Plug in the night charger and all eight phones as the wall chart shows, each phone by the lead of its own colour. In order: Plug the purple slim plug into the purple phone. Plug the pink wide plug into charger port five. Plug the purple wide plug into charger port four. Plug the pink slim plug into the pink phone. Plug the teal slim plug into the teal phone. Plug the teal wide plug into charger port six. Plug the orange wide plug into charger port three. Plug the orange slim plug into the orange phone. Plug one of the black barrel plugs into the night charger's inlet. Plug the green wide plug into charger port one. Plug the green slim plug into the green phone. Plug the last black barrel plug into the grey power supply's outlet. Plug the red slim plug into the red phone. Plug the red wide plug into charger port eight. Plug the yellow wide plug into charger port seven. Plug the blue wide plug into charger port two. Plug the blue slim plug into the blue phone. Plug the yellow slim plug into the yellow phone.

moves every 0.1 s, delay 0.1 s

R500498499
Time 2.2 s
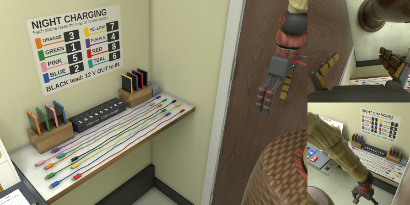C531 R599616437500600499426500433132e598455386

B502500500
B506500501
B512501502
B518501503
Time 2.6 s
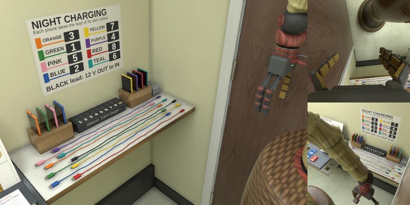C531 R599616438500600499426500433132e597455387

B524501503
R499499499 B529501504
B534502505
B539502506
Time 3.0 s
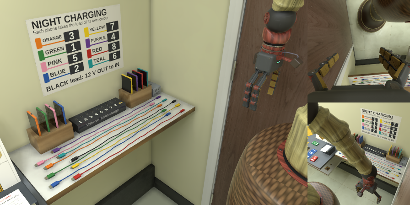C531 R590616445500600499426500432132e590456393

B543502506
B545503507
B546503507
B548503507
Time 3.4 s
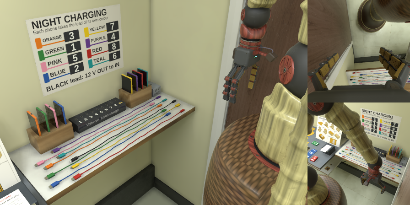C531 R576616457500600499428500431132e577456405

B548502507
B547502507
B545502507
B543502506
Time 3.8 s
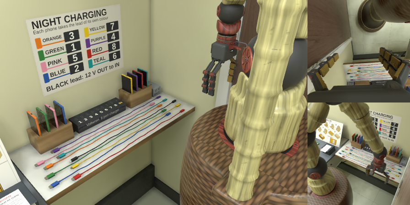C531 R560616470500600499429500430132e563455418

B539502505
B535502505
B530502505
B525501504
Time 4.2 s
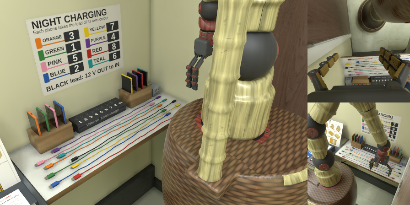C531 R547616480500600499430500428132e550455428

B519501503
B513501502
B506501501
hold
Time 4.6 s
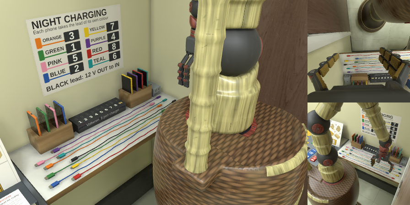C531 R541616485500600499431500428132e543455433

hold
hold
hold
hold
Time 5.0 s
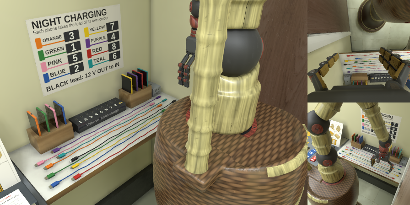C531 R541616484500600499431500428132e543455434

R500501499
R500507498e500509501
R501515498e500517500
R500523498e499524502
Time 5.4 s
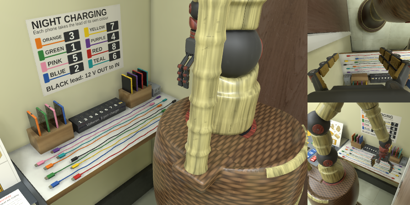C531 R541618485500600499431500428132e543456434

R500525498e499525505
R500524498e499524504
R500522499e499523502
R500520499e500523500
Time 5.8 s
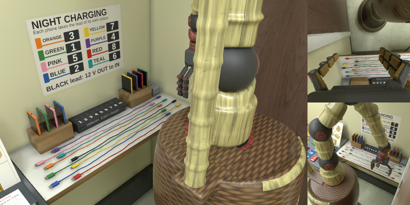C531 R541629485500600499431500428132e543466435

R500520498e499523500
R500520498e499523501
R500520499e499522501
R500519499e500522500
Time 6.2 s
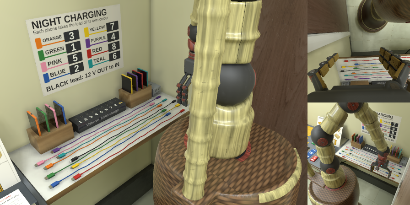C531 R541638485500600499431500428132e543475435

R500514499e500519496
R500507498e500512496
hold
hold
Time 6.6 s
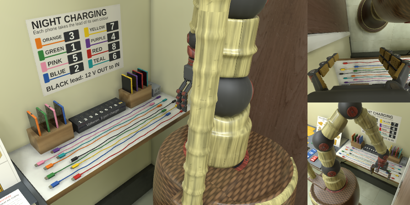C531 R541643484500600499431499428132e543483434

hold
hold
hold
R496496507500507500460
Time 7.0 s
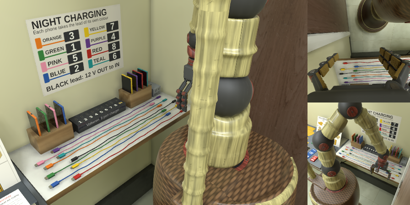C531 R541643485500600499431500428132e543483434

R491493516500514500460
R487491523500518500460
R486491522500519500500
R487491522501519500460
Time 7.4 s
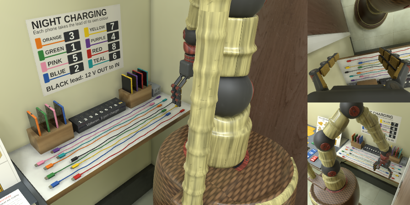C531 R537641492500600499418500443127e541483436

R487491521501518500460
R487491522500518501460
R487490523500518501460
R487491523501519500460
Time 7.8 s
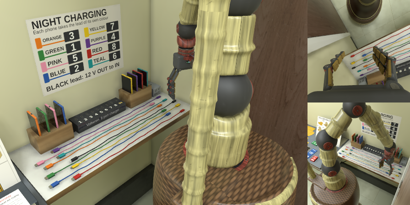C531 R531638501500600499406500466093e539484439

R487491522501519500460
R486491521500519500460
R486490522500518500460
R487491522501518500466
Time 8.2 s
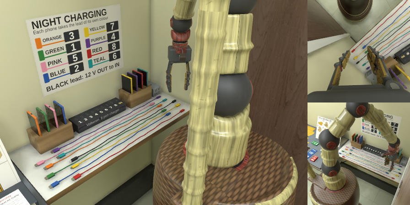C531 R526634511501600499400500493056e537485443

R488491522501519501500
R487491522501519501500
R487490522500519500500
R486491522500519500500
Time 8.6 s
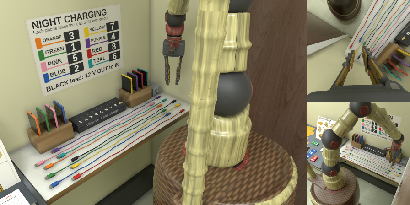C531 R521631520500600500402500519027e534487447

R487491522501519500500
R487491522501518500500
R487490521501518500500
R487491521500519500500
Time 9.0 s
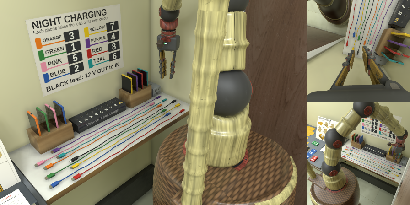C531 R515628530501600500410501544027e532490452

R487491522501519500500
R488492520501517500500
R490492517501514501500
R494494509500509501500
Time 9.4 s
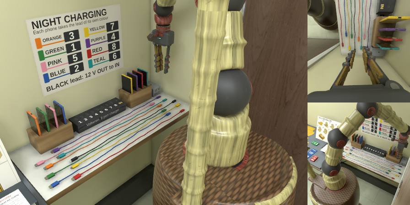C531 R510626539501600499424501565027e529493456

hold
hold
hold
R500498499
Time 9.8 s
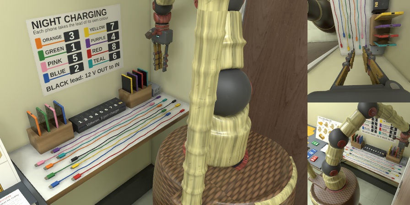C531 R509625541500600499428501570027e529494458

hold
R500504502501498500493
R500513506501495500500
R500525512500492500500
R500534518500489500500
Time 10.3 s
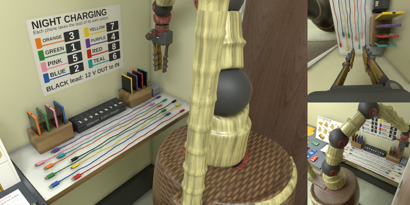C531 R509627542500600500426500567027e528495460

R500539519500488500500
R499538517501488500500
R497534514501491500500
R494531511
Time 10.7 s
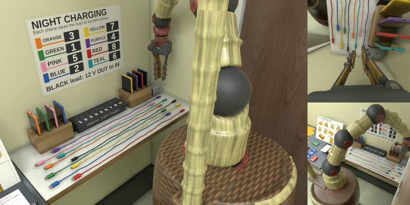C531 R509643550500600499416501555020e526506471

R493527509
R493522506
R495514504
hold
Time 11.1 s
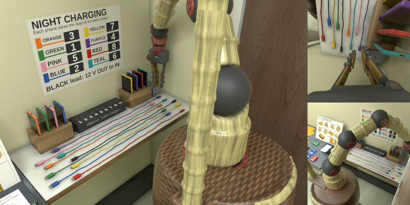C531 R506655554501600499414501552020e524516478

hold
hold
R500498498501500500500
hold
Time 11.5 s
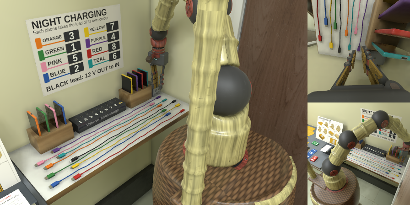C531 R506656555500600499414501552020e524517478

hold
hold
R500498499
R500497499
R500496498
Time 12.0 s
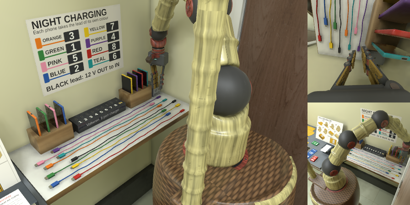C531 R505657555501600500414500552020e524517478

hold
hold
hold
R499507497501504501500
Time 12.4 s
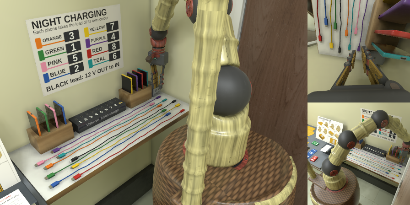C531 R505656554501600500414500552020e524516478

R499516496502508503500
R499522493502510504500
R499520495503510504500
R500525494502509502500
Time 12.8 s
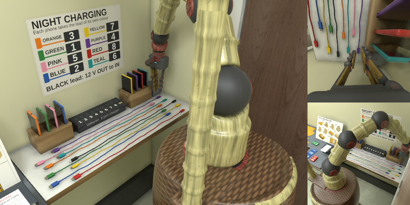C531 R505660554496600504420495560019e524518478

R500529494499506501500
R499521499
R500506500499501500500
R500504497499500499500
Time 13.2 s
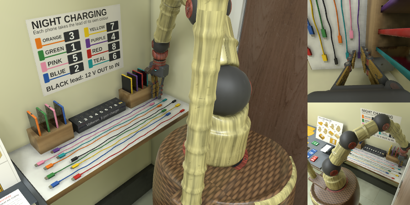C531 R505670553495600504425494566019e524522481

R499504497498500498500
R499504498
hold
hold
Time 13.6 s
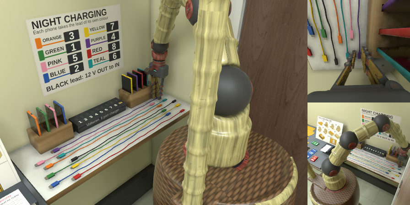C531 R505671553497600503425495566019e523524482

R500503498499499499491
hold
hold
hold
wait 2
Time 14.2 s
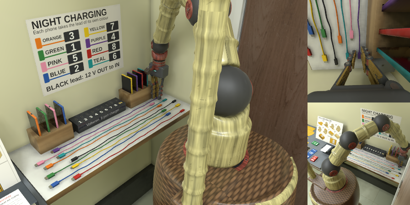C531 R505671553497600503425495566016e523524482

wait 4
R500501498500500500505
R500499498500500500509
R500498499
hold
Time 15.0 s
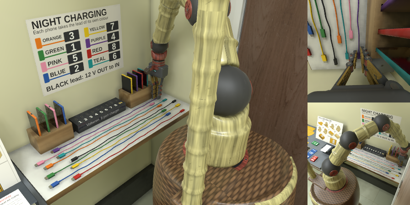C531 R504671553497600503425496566011e523524482

hold
hold
hold
R498496500
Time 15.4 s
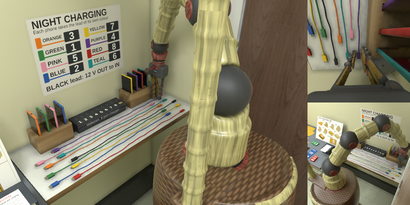C531 R505671553497600503425496566019e523524482

R499491500
R499484500
R499476500
R498471499499500499500
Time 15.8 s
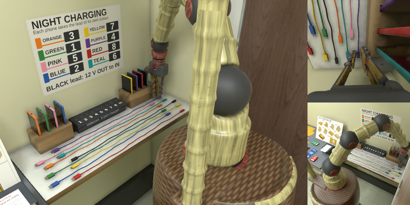C531 R505668553497600502425496566019e523523481

R498470499
R498470499499499498500
R499473499499499498500
R500476499
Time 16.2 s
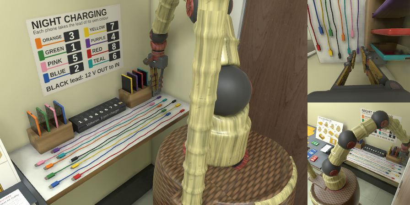C531 R504658553499600501425498566019e523517478

R500485500499500499500
hold
R500499498
hold
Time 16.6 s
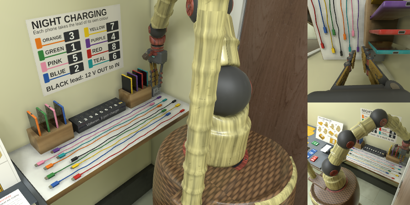C531 R504653553500600500424500565020e523514476

hold
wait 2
R501498498
hold
hold
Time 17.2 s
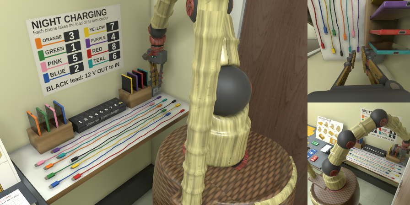C531 R504653553500600500424500566020e523514476

hold
R500508498501501501500
R501517497501502502500
R502524496502503502500
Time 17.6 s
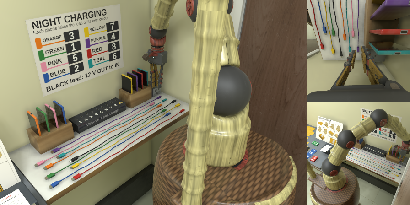C531 R504656553499600501425499566020e523514476

R502522497502503502500
R501521496502502502500
R501519497502502502500
R501514498
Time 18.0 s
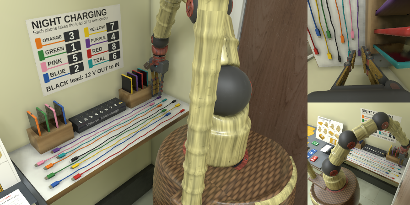C531 R505665552497600503428496569020e524519479

R500510499
R500508499500500499500
R500507499499500499500
R500503498499500499500
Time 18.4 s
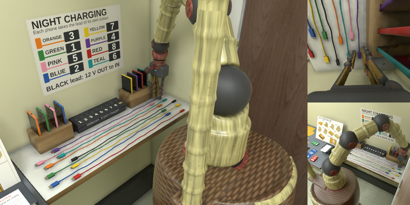C531 R505670552497600503428496569020e524522481

hold
hold
R500498499500500500490
hold
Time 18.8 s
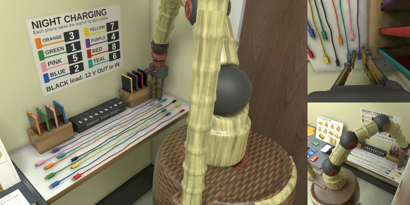C531 R505671552497600502428496569020e523524481

hold
R500498499
hold
hold
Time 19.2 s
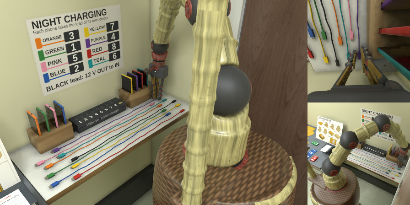C531 R505671552497600502428497569012e523524482

hold
hold
R500498499500500500504
R500498498500500500508
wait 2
R500498499
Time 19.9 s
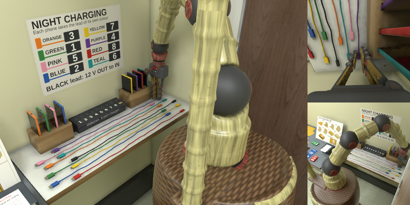C531 R505671552497600502428497569015e523524481

hold
hold
R500497499
R500492499
R501486500
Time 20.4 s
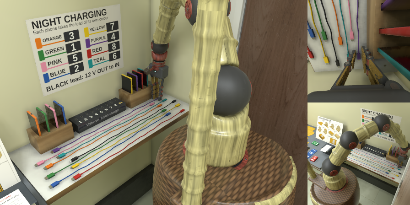C531 R505671552497600502428497569020e523524481

R504482503500500499500
R508482507499500499500
R510484509498500498500
R510486509
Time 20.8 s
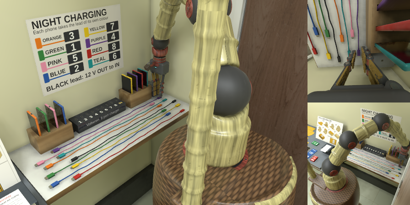C531 R506666553498600502428498569020e524521480

R506491504
hold
R500497499
hold
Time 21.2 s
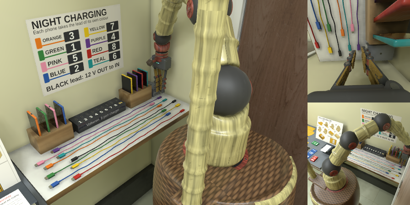C531 R509662556499600500428500569020e525520481

hold
hold
R496503493501502501500
R491508487501503501500
R490512485502503501500
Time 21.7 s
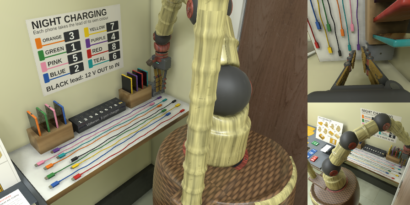C531 R509663556499600501429499570020e525520481

R492511488502502501500
R496510493
R499508497500501501500
R500508499
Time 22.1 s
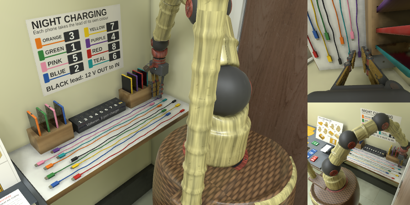C531 R505668551498600502431497572020e523521480

R500506499
R500503498
hold
hold
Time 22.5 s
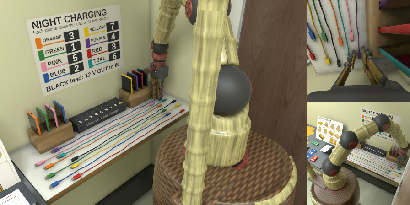C531 R505671551497600502431497573020e523523481

R500498498500500500490
hold
hold
hold
hold
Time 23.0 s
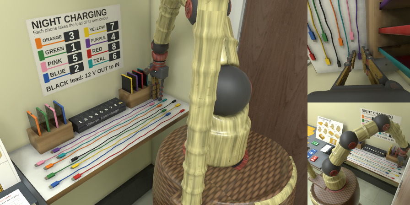C531 R505671551497600502431497573018e523523481

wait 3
R500498499500500500504
R500498499500500500508
hold
hold
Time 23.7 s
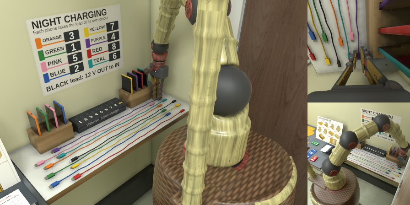C531 R505671551497600502431497573011e523523481

hold
R500497498
R500492499
R501486500
